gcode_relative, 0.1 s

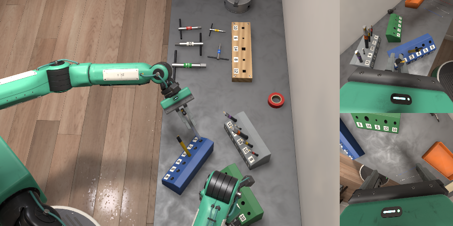R 490 -514 238, 0 0 -100, 0 -100 0, 110. L 686 -186 137, -9 -83 -55, -92 28 -27, 11. Camera 103 -824 1573, 33 42 -84, 75 -66 -4

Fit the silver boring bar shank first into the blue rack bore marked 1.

T2 G91 G1 X-0.1 Y-1.8 Z-1.8 A0.0 B0.0 C0.0 S0.0
